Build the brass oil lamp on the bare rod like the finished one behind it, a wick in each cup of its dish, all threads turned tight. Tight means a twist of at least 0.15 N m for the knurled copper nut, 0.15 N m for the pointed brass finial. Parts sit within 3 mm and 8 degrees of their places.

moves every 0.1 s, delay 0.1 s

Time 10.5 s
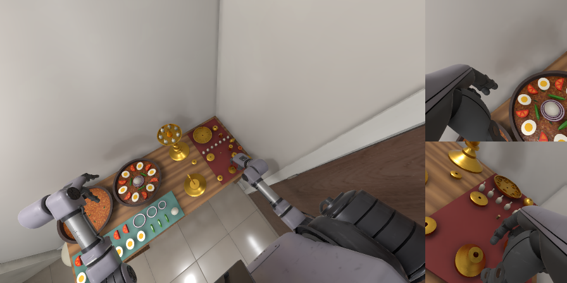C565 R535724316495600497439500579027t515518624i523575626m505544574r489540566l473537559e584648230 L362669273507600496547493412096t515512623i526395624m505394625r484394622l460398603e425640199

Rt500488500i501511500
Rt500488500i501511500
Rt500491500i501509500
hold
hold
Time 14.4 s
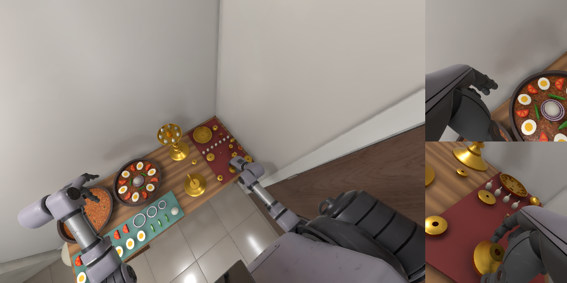C565 R530724313496600497439500579031t513514624i523575626m505544565r488541557l473539553e580649227 L362669273507600496547493412096t515512623i526395624m505394625r484394622l460398603e425640199

R489439514500498500500
R486437517500498500500
R485436520500497500500m500501499r500501500l500501499
R485436521
R485437522500498500500
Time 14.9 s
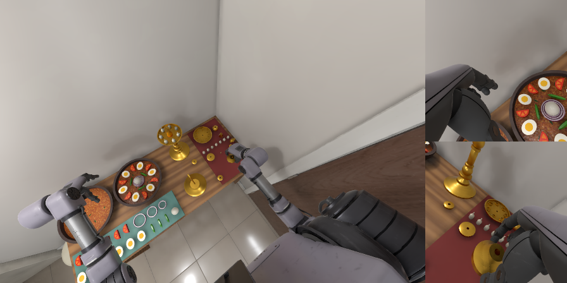C565 R524694321496600498436499577031t513514624i523575626m505545563r488542556l472540551e581649231 L362669273507600496547493412096t515512623i526395624m505394625r484394622l460398603e425640199

R485438522500497500500
R485438523
R486440523499498500500
R487444521t506529493
R490452518500499500500
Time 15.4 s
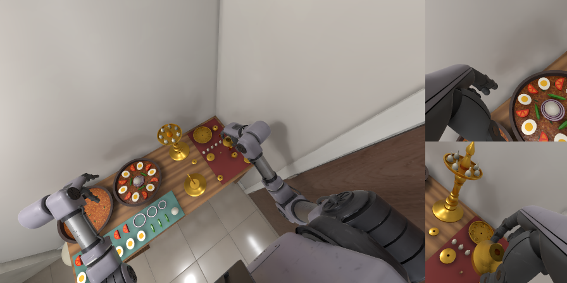C565 R517661332496600497433500574031t514514624i523575626m505545562r488543556l472540550e574651253 L362669273506600496547493412096t515512623i526395624m505394625r484394622l460398603e425640199

R494467512500499501500
R497480507
R499491503
hold
hold
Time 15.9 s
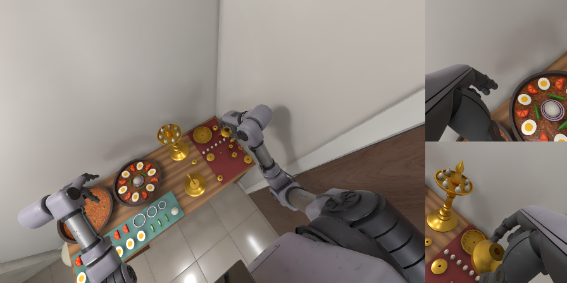C565 R514648337496600497432499574031t515514624i523575626m505545562r488543556l472540550e569649267 L362670273506600496547493412096t515512623i526395624m505394625r484394622l460398603e425640199

hold
B498503504
B490512516
B480524533
B471534548
B465539556
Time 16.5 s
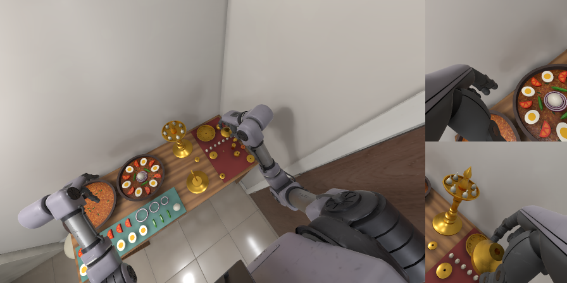C565 R515650327496600497431499572031t515514624i523575626m505545562r488543556l472540550e571651258 L365671260507600496548493413096t515512623i526395624m505394625r484394622l460398603e429642187

B465540556
B468537552
B474530543
B484518526
B495506509
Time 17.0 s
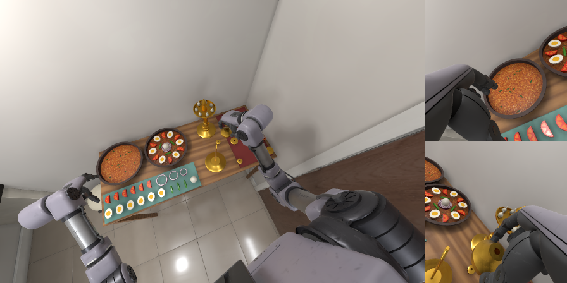C565 R512650331496600497430499572031t515514624i523575626m505545562r488543556l472540550e568650263 L362670263507600496549493413096t515512623i526395624m505394625r484394622l460398603e427641190

hold
hold
hold
hold
hold
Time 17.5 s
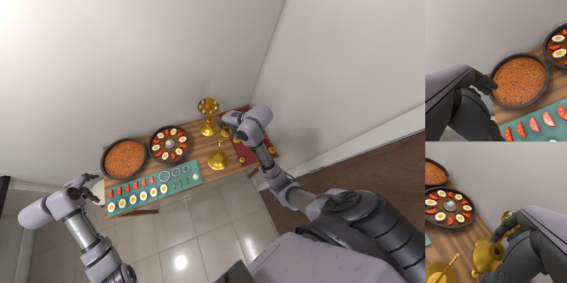C565 R521646334496600497432499573031t515514624i523575626m505545562r488543556l472540550e576646265 L369666269507600496547493412096t515512623i526395624m505394625r484394622l460398603e433637195

R500500500 L500501500
R500506500e500507501 L500507500e500507500
R500514500e500515501 L500515500e500515500
R500519500e500520501 L500521500e500521500
R500518500e499520502 L500519500e500520500
R500514501e499517502 L500515501e500517500
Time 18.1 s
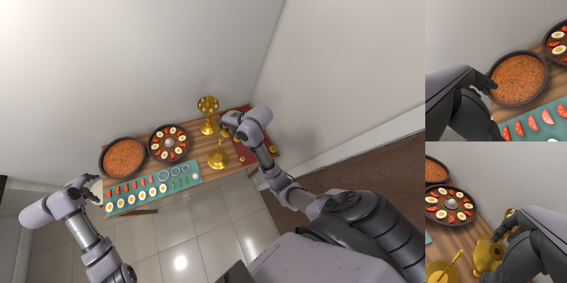C565 R518653333495600497434499575031t515514624i523575626m505545562r488543556l472540550e572652262 L365674272506600496545493411096t515512623i526395624m505394625r484394622l460398603e427643196

R500506501e500509501 L500507500e500509500
hold
hold
hold
hold
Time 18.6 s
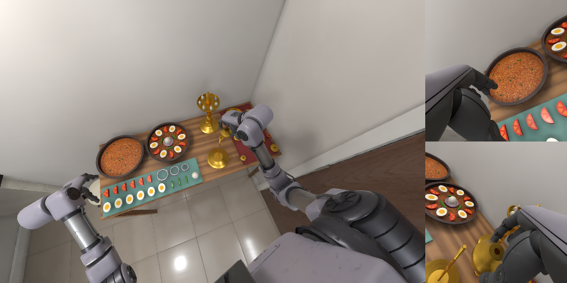C565 R518649335496600497432499573031t515514624i523575626m505545562r488543556l472540550e573649265 L366669270506600496547493412096t515512623i526395624m505394625r484394622l460398603e429640196

R491499491
R483499483
R481499482
R485499486
R492500493
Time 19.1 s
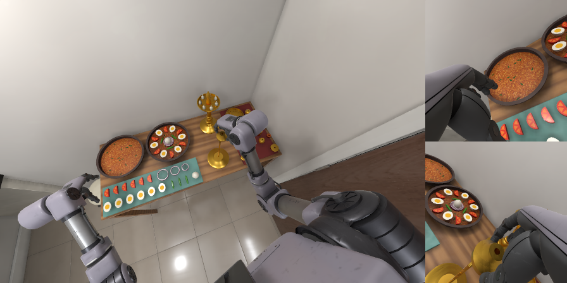C565 R512649329495600497432499573031t515514624i523575626m505545562r488543556l472540550e559651258 L366669270506600496547493412096t515512623i526395624m505394625r484394622l460398603e429640196

R497501498 L500500501
R501504500
R501506500
R500504500
hold
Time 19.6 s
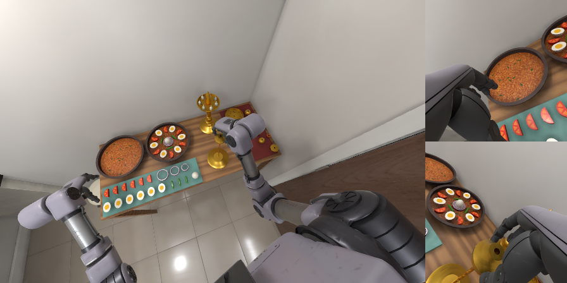C565 R510651327496600497432499573031t515514624i523575626m505545562r488543556l472540550e554652253 L366670270507600496547493412096t515512623i526395624m505394625r484394622l460398603e429640196

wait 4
R500499501
hold
hold
hold
R500508500
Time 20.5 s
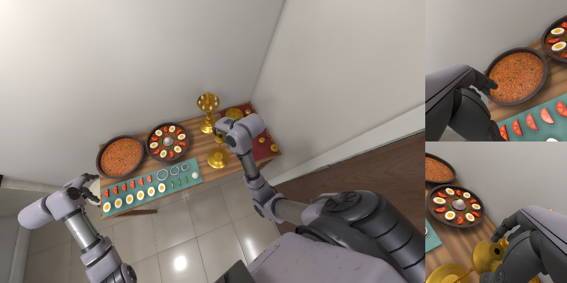C565 R510651327496600497432499573031t515514624i523575626m505545562r488543556l472540550e554652253 L366670270507600496547493412096t515512623i526395624m505394625r484394622l460398603e429640196

R500518500
R500523500
R500522500
R500518500
R500513500
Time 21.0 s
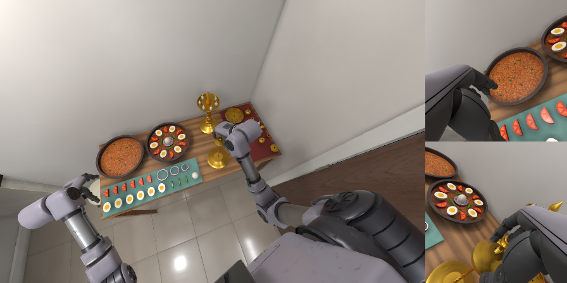C565 R510662327496600497432499573031t515514624i523575626m505545562r488543556l472540550e558653248 L366670270507600496547493412096t515512623i526395624m505394625r484394622l460398603e429640196

R500506501
hold
hold
hold
R501508501494500505500
R501518502489500510500
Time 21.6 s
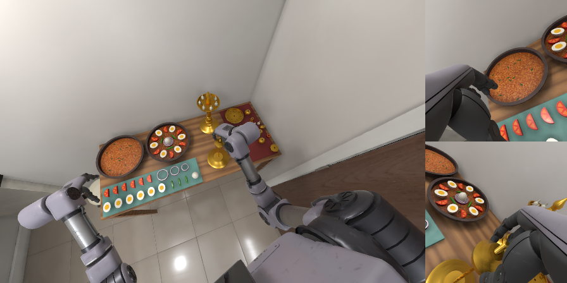C565 R510665328494600496432499573031t515514624i523575626m505545562r488543556l472540550e563653249 L366670270507600496547493412096t515512623i526395624m505394625r484394622l460398603e429640196

R503528502489500509500
R501535501493500506500
R500540500497500503500
R501542500
R500543500
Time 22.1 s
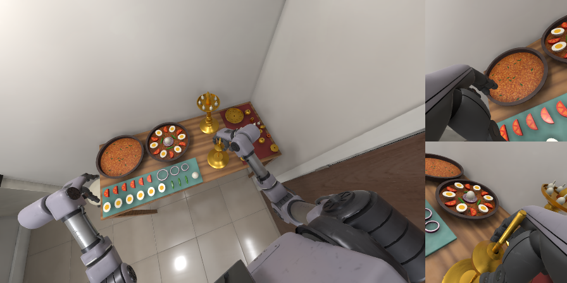C565 R510680328484597483432502573031t515514624i523575626m505545562r488543556l472540550e574652250 L366670270507600496547493412096t515512623i526395624m505394625r484394622l460398603e429640196

R500541500
R500542500
R500541500
R500541500
R500539500
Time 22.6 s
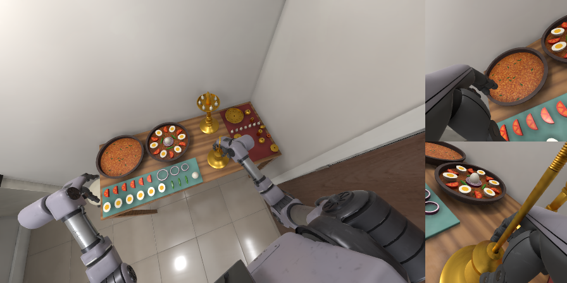C565 R510704328483597482432502573031t515514624i523575626m505545562r488543556l472540550e572652247 L366670270506600496547493412096t515512623i526395624m505394625r484394622l460398603e429640196

R500529500
R500518500
R500508500
hold
hold
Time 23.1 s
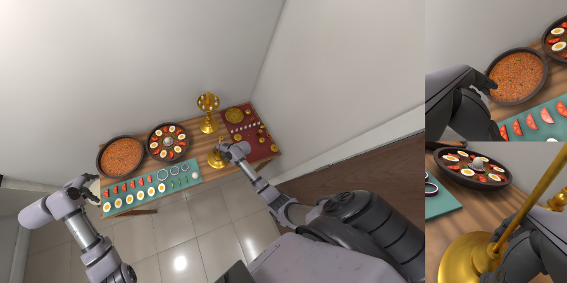C565 R510718328483597483432501573031t515514624i523575626m505545562r488543556l472540550e569652248 L366670270506600496547493412096t515512623i526395624m505394625r484394622l460398603e429640196

hold
R500500500500499500500t503515498i499485497
R500500500500498500500t499500500i500499500
Rt500499500i500501500
hold
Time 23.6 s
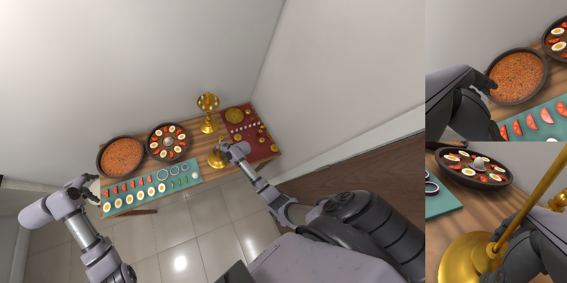C565 R510718328484597483431501572032t515513624i523576626m505545562r488543556l472540550e569652248 L366670270507600496547493412096t515512623i526395624m505394625r484394622l460398603e429640196

Rt501500500i500501500
R501499501t500499500
R506494507t500496500i500505500m500500501
R513489515500502500500t501493500i501509500m500499505r500498504l500499504
R522487522500510499500t501492500i501510499m500499506r500497506l501498506
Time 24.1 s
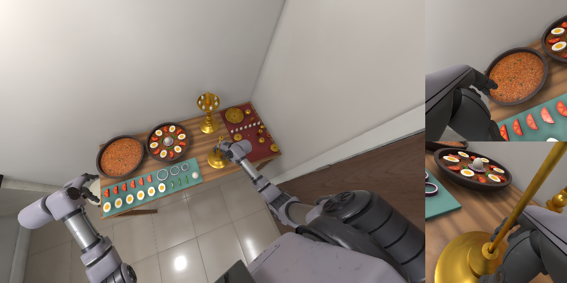C565 R513715331484597483431501573040t514508624i524582626m505545564r488542557l472540551e572652251 L366670270507600496547493412096t515512623i526395624m505394625r484394622l460398603e429640196

R528488526501520499500t501492500i501510499m500500506r500497507l501498507
R531493525502528498500t500494500i501507500m500500506r500499506
R532497525502534497500m500500505r500500504l500500503
R532500525502535496500m500499504l500500502
R532502525502536495500r500500501
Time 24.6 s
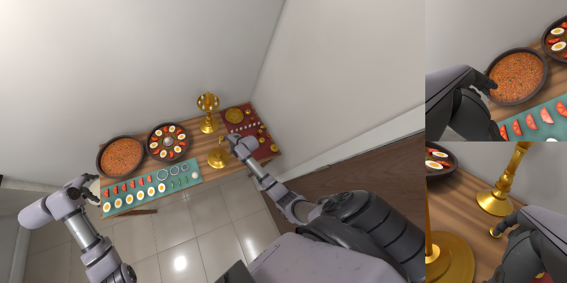C565 R528712344481598493471502596054t515500624i525593626m505544572r489540565l473538558e577651251 L366670270507600496547493412096t515512623i526395624m505394625r484394622l460398603e429640196

R532503525502536495500
R534505526501536495500m500500501
R534505526500532496500
R533503525500528496500
R525502519500519497500
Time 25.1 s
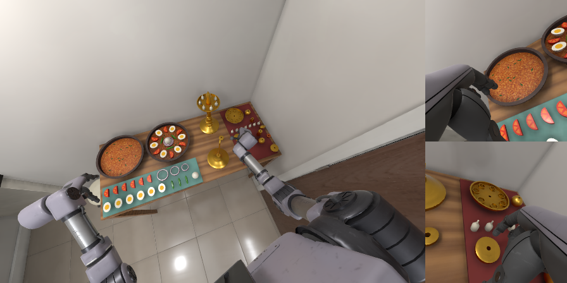C565 R548714359488599504537500593053t515500624i525593626m505543574r489540566l473538559e574650259 L366670270507600496547493412096t515512623i526395624m505394625r484394622l460398603e429640196

R515502512500510498500
R507501505500505499500
hold
hold
hold
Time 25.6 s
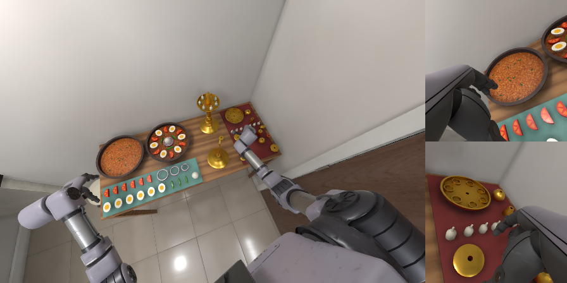C565 R552714362490599505546500589053t515500624i525593626m505543574r489540566l473538559e574650263 L366670270507600496547493412096t515512623i526395624m505394625r484394622l460398603e429640196

R493509504t500503500
R486518507t500506500i500496500
R486521506
R491520503t500505500
R497515501i500496500
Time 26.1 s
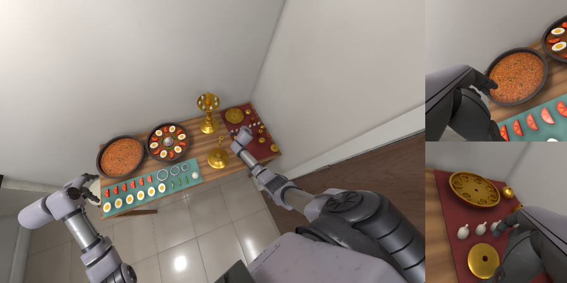C565 R547723365490599505546500589046t515505624i524589626m505543574r489540566l473538559e566649267 L366670270506600496547493412096t515512623i526395624m505394625r484394622l460398603e429640196

R499509500
R500504500t500507500i500494500m500500499
Rt500501500i500500499m500501500
Rt500503500i500498500m500501500
Rt500499500i500501500m500500501
Rt500501500i500498500
Rt500504500i500495500m500499500
hold
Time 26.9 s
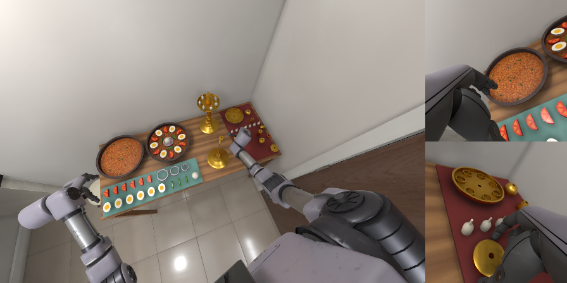C565 R547725365490599505546500589041t515508624i524585626m505544575r489540566l473538559e565649268 L366670270507600496547493412096t515512623i526395624m505394625r484394622l460398603e429640196

Ri500495500
Rt500504500i500495500
Rt500504500i500495500
Ri500495500
R500502499t500499500i500499500
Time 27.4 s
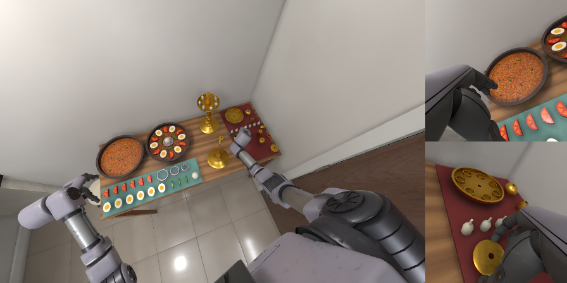C565 R547725365490599505546500589035t515511624i523577626m505543574r489540566l473538559e565649268 L366670270507600496547493412096t515512623i526395624m505394625r484394622l460398603e429640196

Rt500510499i499490498m500500498r500500499l500500499
R500501499t501521498i498480496m500500497r500500497l500500497
Rt502529495i498474493m500500497
Rm500500497r500500497
R500502500t503530494i498473492m500500497r500500497l500500498
Rm500500497l500500498
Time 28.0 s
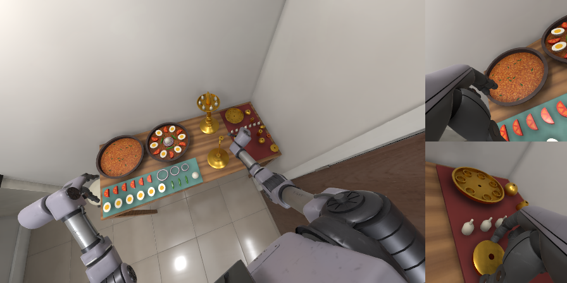C565 R547725365490599505546500589032t514512624i523575625m505543571r489540563l473538557e565649268 L366670270507600496547493412096t515512623i526395624m505394625r484394622l460398603e429640196

R501501499m500500497r500500497l500500498
R501501499t505529494m500500497r500501497l500500498
hold
Rt506529494m500500497r500501498l500501498
hold
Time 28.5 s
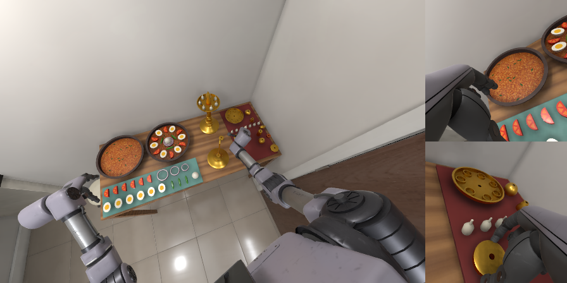C565 R547725365490599505546500589031t513513624i523575625m505543565r488541557l473538553e565649268 L366670270507600496547493412096t515512623i526395624m505394625r484394622l460398603e429640196

hold
R500499500m500501498r500501499l500501499
R500497500
R500487500500499500500
R499474500500496500500
R495459496500487500500
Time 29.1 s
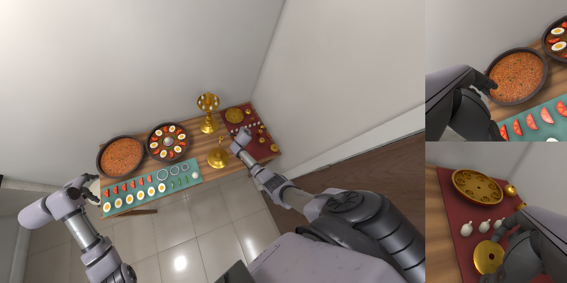C565 R547721364490599504545500589032t513513624i523575625m505544563r488542556l472539552e566649267 L366669270507600496547493412096t515512623i526395624m505394625r484394622l460398603e429640196

R489450489500478500500
R483444483500472500500
R479444480500470500500
R476444478500468500500
R475446477500468500500
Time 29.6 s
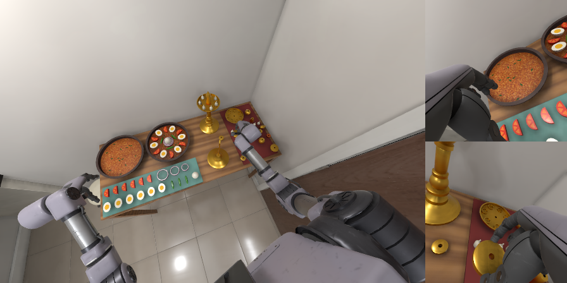C565 R537691355490599500495500600032t513513624i523575625m505544563r488542556l472539552e580650258 L366670270507600496547493412096t515512623i526395624m505394625r484394622l460398603e429640196

R474446476500468500500
R473446475499469500500t507529494m500501500r500501499l500501499
R473447475499471501500
R474448476499474501500
R477451478499479500500
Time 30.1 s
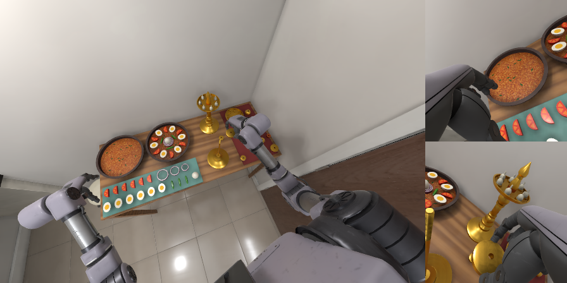C565 R525665342491600496448499585032t515513624i523575625m505545563r488543556l472540551e584648261 L366670270507600496547493412096t515512623i526395624m505394625r484394622l460398603e429640196

R480457482499485500500
R486470488499491501500
R492484494499496501500
R497493497
R498497499
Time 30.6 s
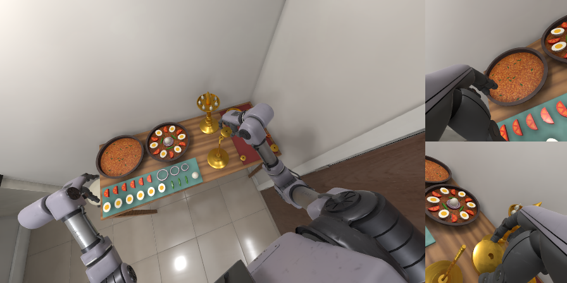C565 R517649335492599493432500573032t516513624i523575625m505545563r488543555l472540551e577648267 L366670270507600496547493412096t515512623i526395624m505394625r484394622l460398603e429640196

R500499500500500500500
R500499501
R498499499t503529494
R491499492 L500500500
R485499485
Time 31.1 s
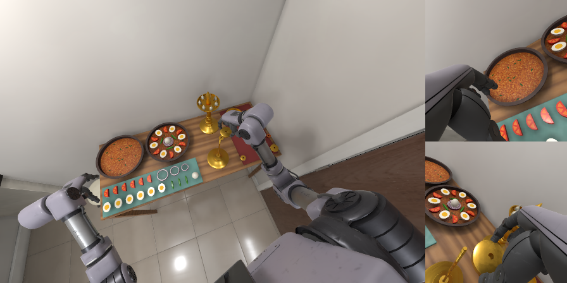C565 R517649334493600494432500573032t515513624i523575625m505545563r488543555l472540551e576648267 L366670270507600496547493412096t515512623i526395624m505394625r484394622l460398603e429640196

R483499483
R486499486
R492500492
R498501498
R500504500
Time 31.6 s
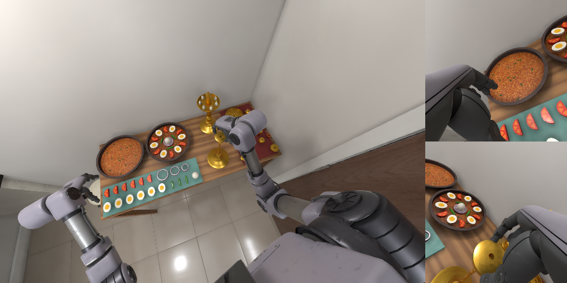C565 R510649328492599494432499573032t514513624i523575625m505545563r488543555l472540551e558651258 L366670270506600496547493412096t515512623i526395624m505394625r484394622l460398603e429640196

R500507500
R500505500
hold
hold
hold
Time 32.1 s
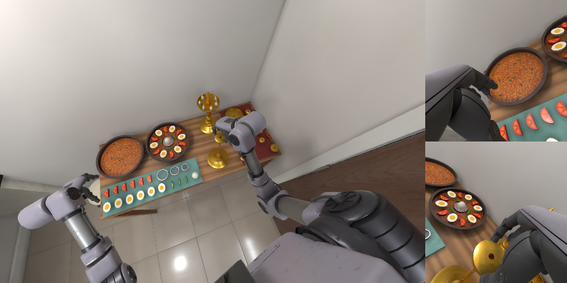C565 R510651328492599493432500573032t514513624i523575625m505545563r488543555l472540551e559651256 L366670270507600496547493412096t515512623i526395624m505394625r484394622l460398603e429640196

R500509500t506529494
R500518500
R501523499
R501523500
R500519500
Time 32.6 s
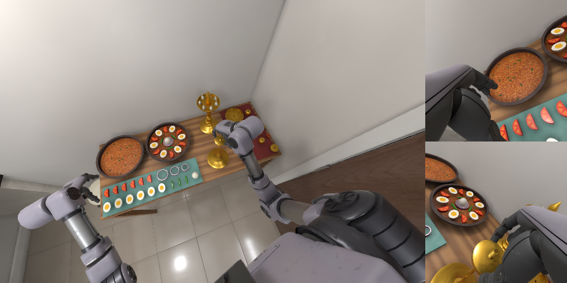C565 R510660328492599493432500573032t515513624i523575625m505545563r488543555l472540551e562652252 L366670270507600496547493412096t515512623i526395624m505394625r484394622l460398603e429640196

R500514500
R500507500
hold
hold
hold
R501510502495500504500
